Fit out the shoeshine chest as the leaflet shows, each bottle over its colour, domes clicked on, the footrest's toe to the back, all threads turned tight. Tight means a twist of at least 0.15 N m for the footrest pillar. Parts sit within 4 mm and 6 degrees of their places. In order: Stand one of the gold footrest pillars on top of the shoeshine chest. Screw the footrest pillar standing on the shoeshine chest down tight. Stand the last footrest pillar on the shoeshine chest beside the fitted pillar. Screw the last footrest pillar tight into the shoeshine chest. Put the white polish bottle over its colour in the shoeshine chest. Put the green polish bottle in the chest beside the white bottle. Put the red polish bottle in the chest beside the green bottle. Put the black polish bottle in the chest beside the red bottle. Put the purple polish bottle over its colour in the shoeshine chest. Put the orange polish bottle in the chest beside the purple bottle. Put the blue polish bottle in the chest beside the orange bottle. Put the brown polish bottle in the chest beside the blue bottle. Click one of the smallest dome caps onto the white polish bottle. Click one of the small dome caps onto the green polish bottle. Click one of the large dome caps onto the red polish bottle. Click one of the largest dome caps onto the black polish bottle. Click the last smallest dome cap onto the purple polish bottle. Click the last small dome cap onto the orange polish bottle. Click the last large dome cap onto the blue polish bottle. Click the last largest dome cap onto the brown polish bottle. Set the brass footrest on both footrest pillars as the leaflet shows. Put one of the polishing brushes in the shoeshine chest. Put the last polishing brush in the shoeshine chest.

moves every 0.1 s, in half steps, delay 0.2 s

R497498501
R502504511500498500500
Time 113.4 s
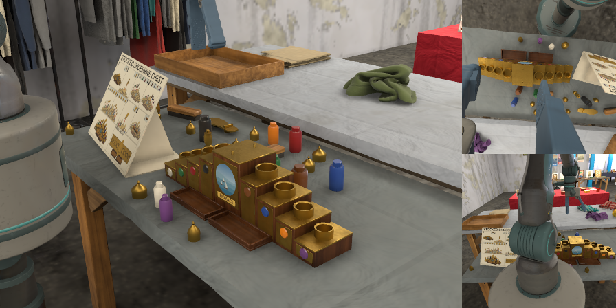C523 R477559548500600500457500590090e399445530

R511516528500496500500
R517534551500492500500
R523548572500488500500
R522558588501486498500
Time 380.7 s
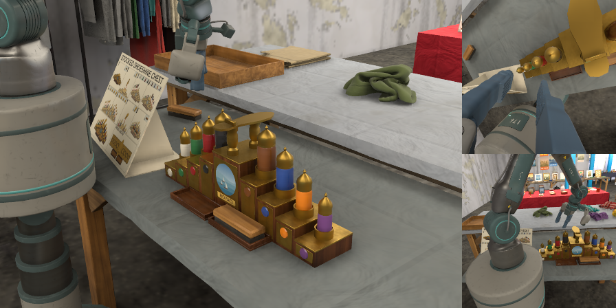C523 R474583563491594532505533406049e417453560

R486510636493442500500
R488514634493442500500
R488516634494444498500
R486520633495444497500
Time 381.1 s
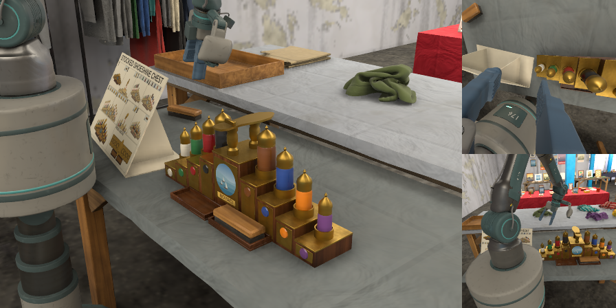C523 R472585591479596520544527414065e421455576

R484522632495444497500
R486524633495444497500
R484528632496444495500
R484530632496446495500
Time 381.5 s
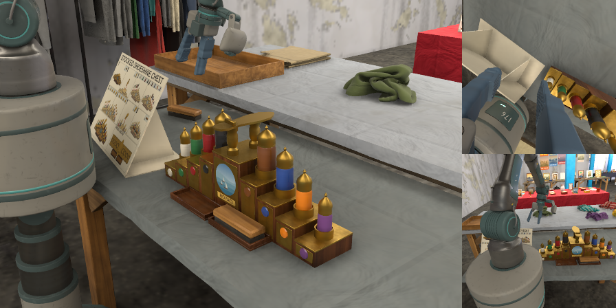C523 R470589618475597504575522437065e424460594

R484532630497446493500
R484534630497446493500
R482536628497446493500
R482538628498446492500
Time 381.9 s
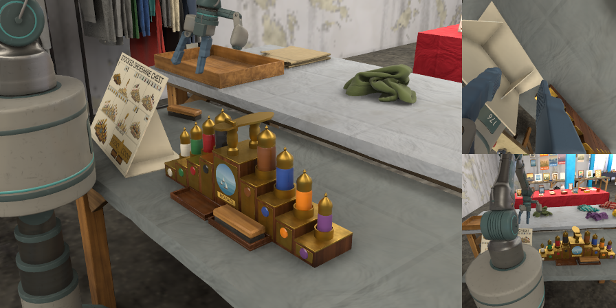C523 R468596645479597491594517471065e425469614

R481540626500446493500
R480542625500446493500
R481544623501446491500
R480548625503448492500
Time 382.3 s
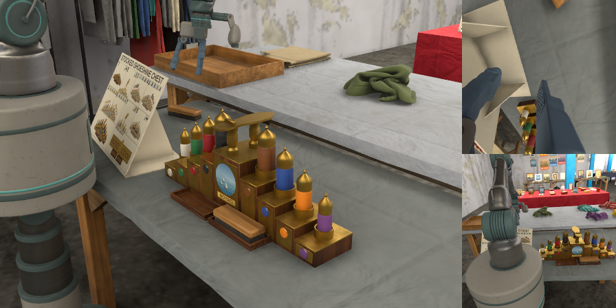C523 R465604672489598482599513510065e422482633

R479550622503448492500
R478554619504448490500
R477560618505450492500
R474566614505452492500
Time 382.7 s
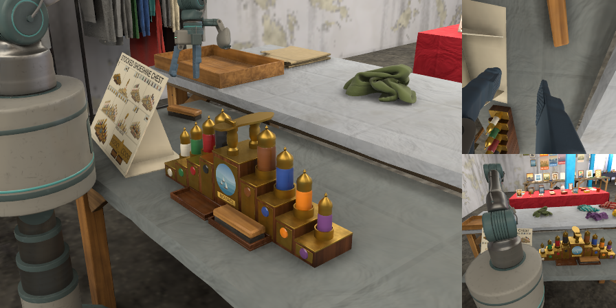C523 R461614698502598480588508546065e416498649

R476570601504456493500
R478572583504464493500
R485568557505474496500
R491558532504484498500
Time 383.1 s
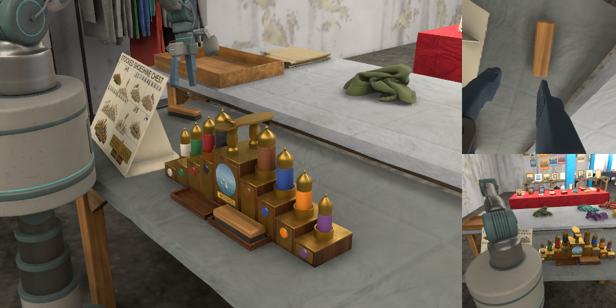C523 R457628721513598483569503573065e411519660

R497538512
R498516503503498499500
hold
hold
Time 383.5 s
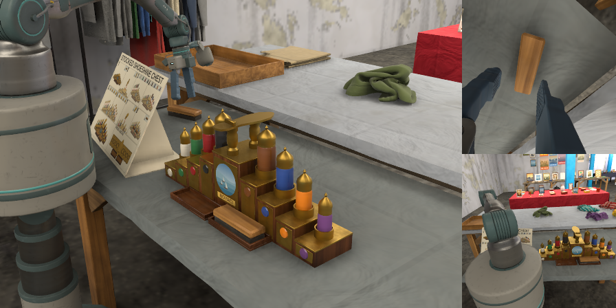C523 R455639728516598486561502579065e409529662

hold
hold
hold
R499496494
hold
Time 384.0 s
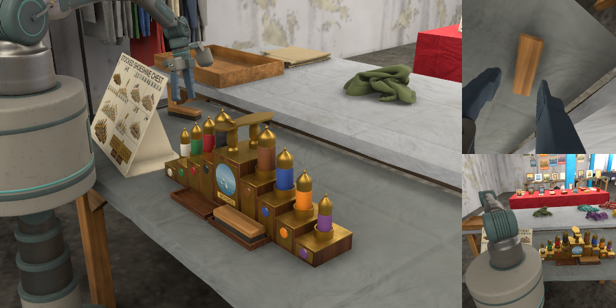C523 R455639728516598486561501579065e409529662

R500496496
hold
hold
R491512492
R487528487503498499500
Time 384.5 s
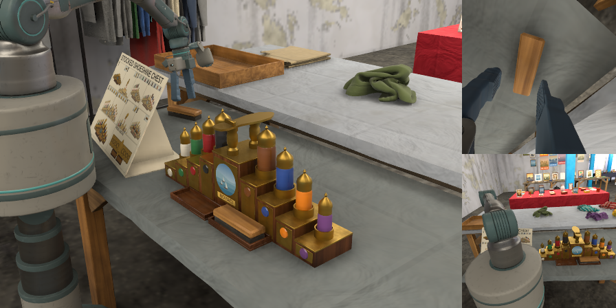C523 R455639728516598486561501579065e410529662

R487542487
R494544491
R495534492
R497518493
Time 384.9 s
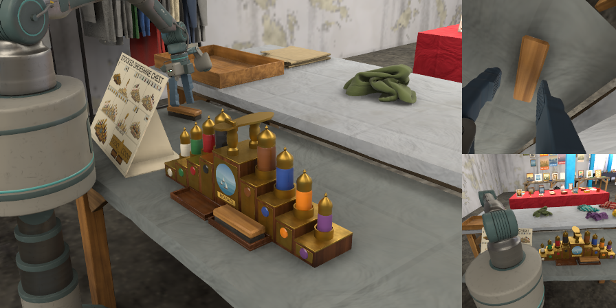C523 R453646726516598488560500580065e409531662

hold
hold
hold
R498496499500500500460
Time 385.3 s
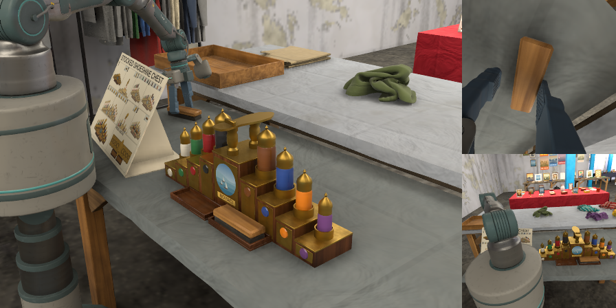C523 R453650726516598488561500580065e409533662

R499496497500500500460
R498498496500500500460
R499496497501500498460
R499496497501500498460
R499496497500500500490
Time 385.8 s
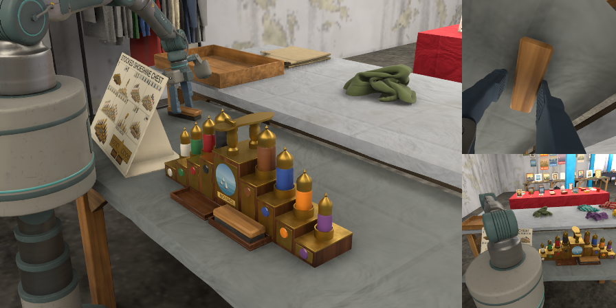C523 R453650726516598487561500580043e409533663

R499498497500500500490
R499496497500500500490
hold
hold
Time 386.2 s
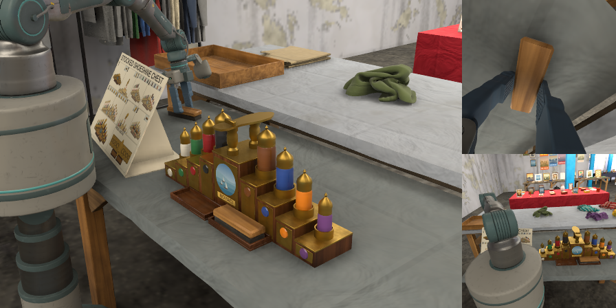C523 R453650726516598488561500580043e409533662

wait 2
R498470496
R498442496
R499410494500502500500
R498394485499506502500
R499380476499510502500
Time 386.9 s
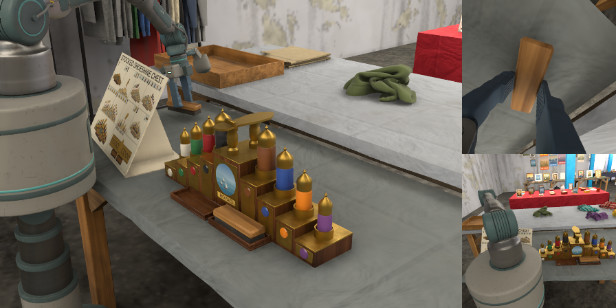C523 R453640725517598488561500579043e409524662

R498376463497514501500
R496376450496520502500
R497380438495526504500
R497390422495532504500
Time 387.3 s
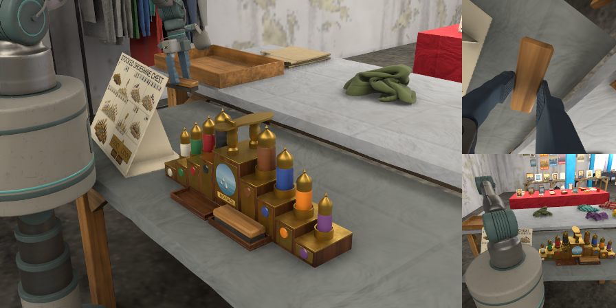C523 R452616719515598486568500573043e408502655

R497398412495538504500
R494406401496542507500
R494416394496544507500
R494426387496546507500
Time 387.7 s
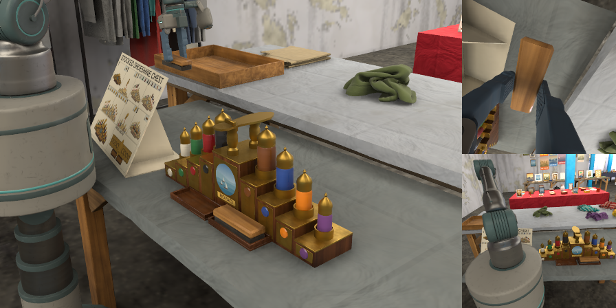C523 R451595701507598481585504553043e407481643

R493434381495550508500
R493442377495552508500
R494450375495554508500
R493458374496556510500
